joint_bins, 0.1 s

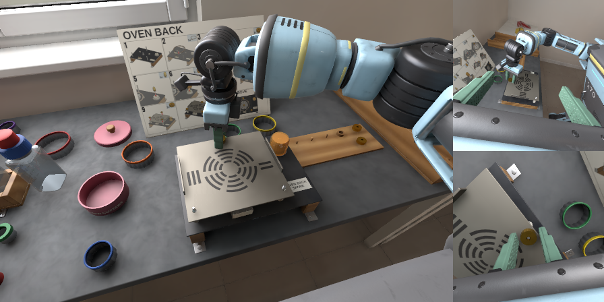R joints 120 22 -92 82 -89 88 -8, 567 -99 905, 0 0 -100, 93 -38 0, 35. L joints 97 42 -19 92 -57 91 -32, 499 209 1220, 0 -95 -33, -100 0 0, 110. Torso joints 384. Base. Head -14 49. Camera 198 -19 1284, 64 -16 -75, -25 -97 0

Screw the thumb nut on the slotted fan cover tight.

127 128 129 128 127 128 86 82 128 128 128 128 128 128 128 255 128 128 128 128 128 128
